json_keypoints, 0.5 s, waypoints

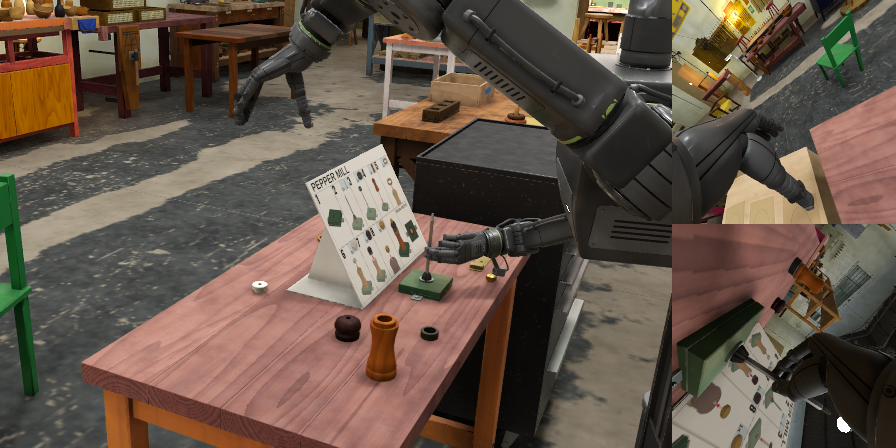R 313 -499 90, 97 -23 -12, 23 97 5, 3, tips 12 31 105, 20 46 106, 5 47 105, -9 36 47, -18 35 43. L 548 -52 453, 0 0 -100, -100 0 0, 81, tips 13 10 103, 18 -89 104, 3 -90 105, -11 -90 102, -24 -88 86. Base. Camera 272 1012 690, 15 -93 -34, -98 -18 4
{"right": {"points": [197.1, -471.2, 104.3, 310.4, -509.5, 89.7, 315.7, -487.6, 90.8], "thumb": [11.5, 31.1, 104.6], "index": [19.9, 45.9, 106.0], "middle": [4.9, 46.7, 105.1], "ring": [-8.7, 35.8, 47.2], "little": [-18.3, 35.0, 43.0]}, "left": {"points": [548.6, -52.7, 573.3, 498.0, -52.5, 453.4, 598.6, -52.4, 453.2], "thumb": [12.7, 10.3, 103.3], "index": [17.7, -89.1, 104.2], "middle": [3.3, -89.6, 105.2], "ring": [-10.5, -90.1, 102.1], "little": [-23.7, -87.9, 85.7]}, "base": [0.0, 0.0, 0.000]}

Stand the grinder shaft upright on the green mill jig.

{"right": {"points": [185.0, -468.3, 109.4, 295.4, -518.4, 94.2, 306.4, -473.0, 96.3], "thumb": [12.4, 18.2, 104.7], "index": [19.4, 60.4, 105.5], "middle": [4.9, 61.1, 105.1], "ring": [-8.7, 34.7, 50.8], "little": [-18.3, 34.5, 45.0]}, "left": {"points": [548.4, -52.9, 573.3, 498.0, -52.8, 453.3, 598.6, -52.7, 453.3]}}
